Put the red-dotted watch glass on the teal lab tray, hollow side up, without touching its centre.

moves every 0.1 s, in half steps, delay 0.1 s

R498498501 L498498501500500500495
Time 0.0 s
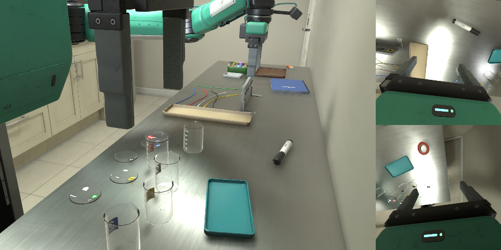C521 R488519323500600500468500405110e408504296 L544543467500600500468500405110e501519544

L485500490500496500500e500492500
L464504472500488500495e503476496
Re506500503 L441506455500482500500e503460496
L421508441500480500494e502450492
L412510432500480500500e508462477
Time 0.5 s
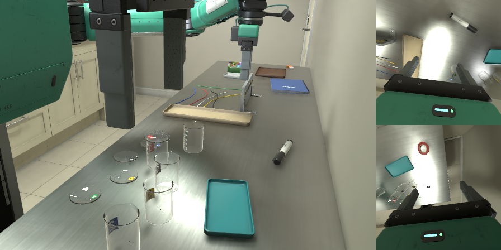C521 R488519323499600500468500405110e408504296 L536544460500600500477500403094e501514544

L411512430500480500495e513482465
L411516430498478501500
L411518430498478501495
L412518432498478501500
L410518433500478500495
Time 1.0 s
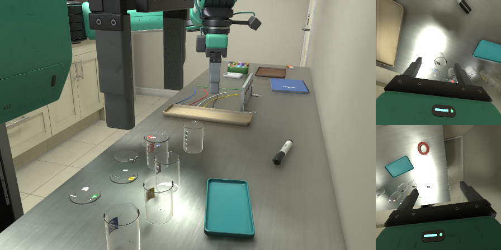C521 R488519323499600500468500405110e408503296 L512548442500600500497500400084e504509535

L410522433500478500500
R497498502 L412526432498478501500
L419530435498478501500
L424534441498480501500e508512427
L439538456500482500500e505510443
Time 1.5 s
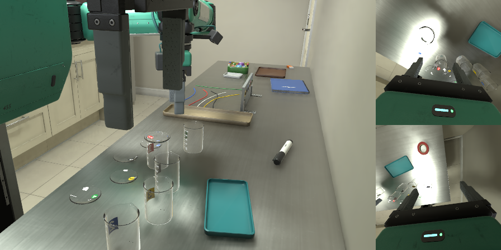C521 R488519322499600500468500405110e408503296 L490556424500600500517500401079e508511517

L459538472500482500500
L479528487498486501500
hold
hold
hold
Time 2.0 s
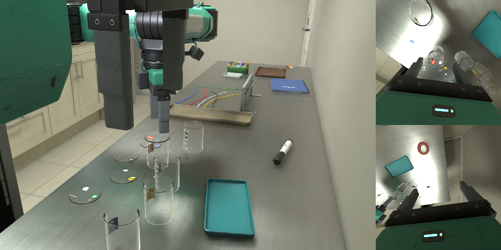C521 R488519323499600500468500405110e408504296 L483563418500600500528500404079e509514508

hold
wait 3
L497498504
hold
hold
L497500504500500500496
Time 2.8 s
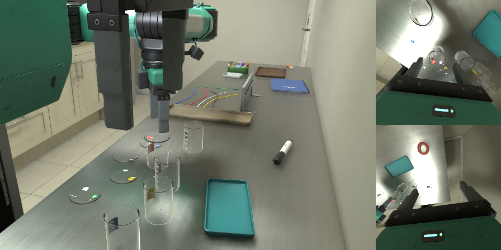C521 R488519322500600500468500405110e408504296 L482563419500600500528500404079e509514508

L494512506
L492526507
L494532506
L497530504499500498497
L497524504
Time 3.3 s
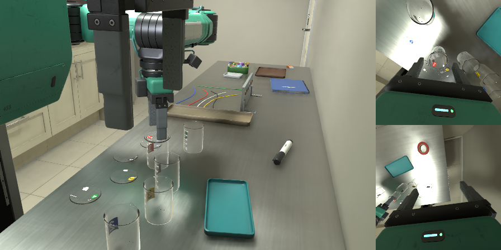C521 R488519322500600500468500405110e408504296 L481568419500600500528500404072e509517508

L497518504
hold
hold
L499498503500500500497
hold
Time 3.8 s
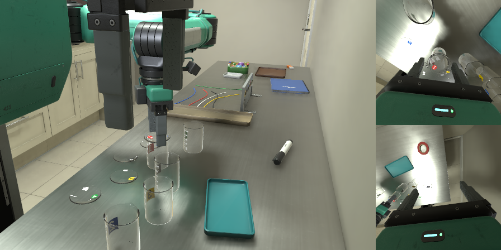C521 R488519322500600500468500405110e408504296 L481571419500600500528500404069e509519509

L499498503500500500497
hold
L498498501500500500497
hold
L499498503500500500497
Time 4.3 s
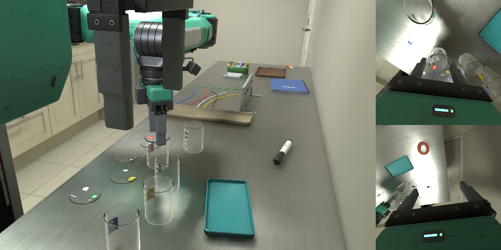C521 R488519322500600500468500405110e408504296 L481571419500600500528500404063e509519509

hold
L499498503500500500497
hold
L498500501500500500497
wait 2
L502482499
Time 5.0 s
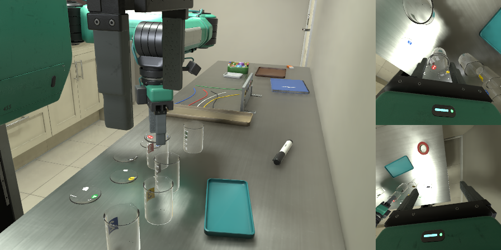C521 R488519322500600500468500405110e408504296 L481571419500600500528500404059e509519508

L509464491
L526454472500502500500
L542458452500504500500
L556470437500504500500
L563482428499504498500
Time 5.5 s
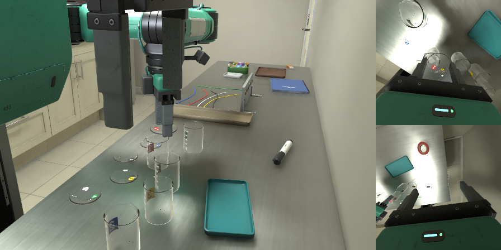C521 R488519323500600500468500405110e408504296 L487563413500600500526500404059e509515503

L567492426499506498500
L569498426497506499500
L567502426497506499500
L567508426499506498500
L562526429499506498500
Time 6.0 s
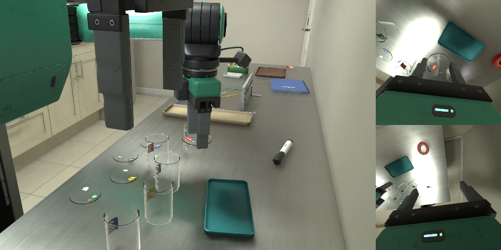C521 R488519322500600500468500405110e408504296 L504562393499600500522500402059e507513486

L555544438499504498500
L540562457499504498500
L525568475499504498500
L512560489499506498500
L505546497
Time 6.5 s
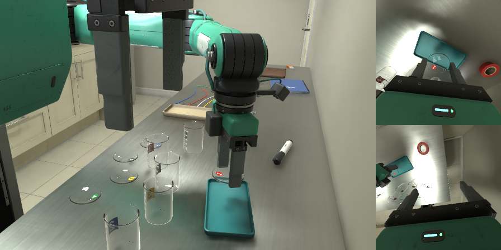C521 R488520322499600500468500405110e408504296 L517574378499600501517501402059e502519471

L500526500
L496508502
hold
hold
hold
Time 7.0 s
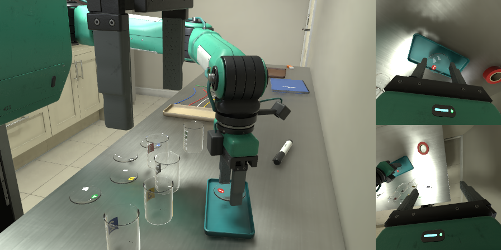C521 R488519322500600500468500405110e408504296 L518580378500600500516500401059e502522470

L497510504
L497520502
L496524502
L497520502
L497516504
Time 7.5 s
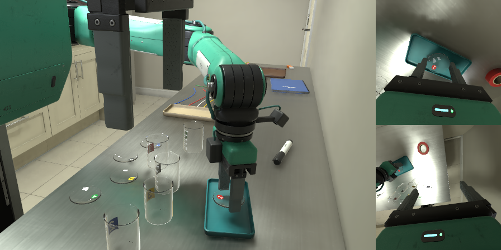C521 R488519322499600500468500405110e408504296 L517585378500600500516500401059e502524470

L497510504
L499504503
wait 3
L499498503
L499496503500502500514
hold
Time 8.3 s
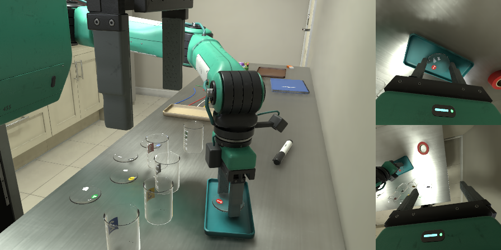C521 R488519322500600500468500405110e408504296 L517586378500600500516500401059e501525470

hold
hold
L497494502
L497478502
L497456504498500501512
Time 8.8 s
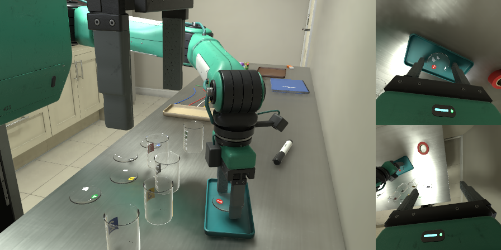C521 R488519322499600500468500405110e408504296 L517586378500600500515500401073e501525470

L494430506
L489412509500500500517
L481408511
L475412514500500500512
L475426516
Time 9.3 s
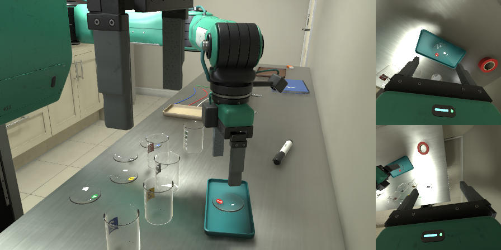C521 R488519322500600500468500405110e408504296 L514566379500600500515500401108e503516472

L476444515
L484468509
hold
L499498503
hold
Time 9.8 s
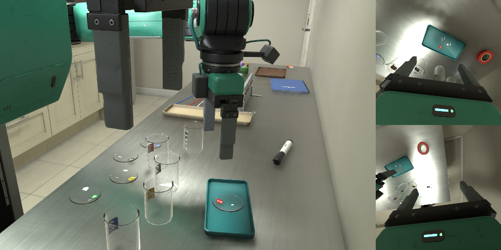C521 R488519322500600500468500405110e408504296 L511556381500600500515500401110e503510474

hold
hold
hold
hold
hold
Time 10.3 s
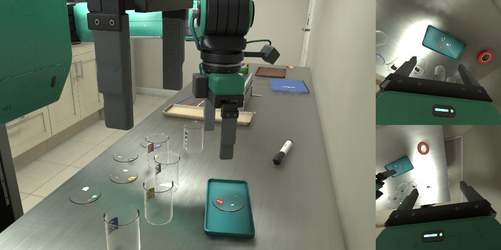C521 R488519322500600500468500405110e408504296 L511556381500600500515500401110e503510474

hold
hold
hold
hold
hold
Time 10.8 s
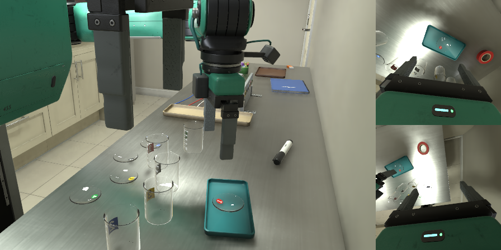C521 R488519322500600500468500405110e408504296 L511556381500600500515500401110e503510474

done
